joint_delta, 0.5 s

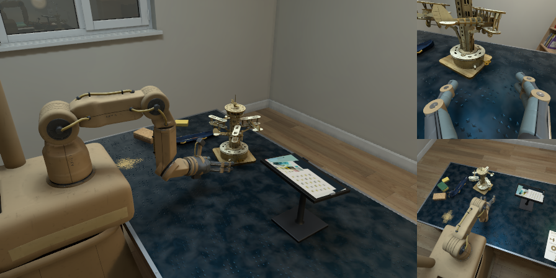R joints 8 79 103 135 88 -124, 522 8 818, 93 19 -31, 24 -96 13, 94, tips 0 -55 122, 10 53 124, -10 53 124. Torso joints 447. Camera -6 -786 1399, 47 76 -46, 85 -53 -1

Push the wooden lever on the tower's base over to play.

R495561321525363594501t500500500i500500500m500501500
